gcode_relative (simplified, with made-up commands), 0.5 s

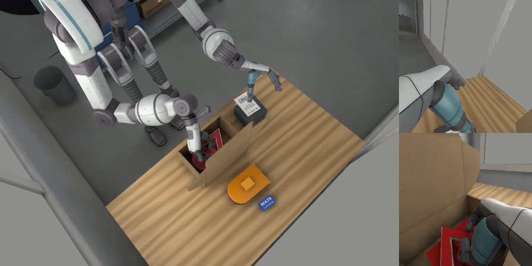R 641 -76 59, 52 26 -82, 45 -89 0, 10, tips 25 36 134, 26 75 136, 9 56 78. L 641 262 193, 67 -25 -70, -35 -94 0, 119, tips 21 14 152, 30 -128 154, 5 -129 155. Base. Camera 961 -348 1287, -32 23 -92, 68 73 -5

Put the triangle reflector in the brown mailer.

T1 G91 G1 X-0.6 Y-0.1 Z1.5 A0.0 B0.0 C0.0 S10.9
T1 M100 (thumb) -0.1 -8.2 3.1
T1 M100 (index) -1.0 8.6 3.4
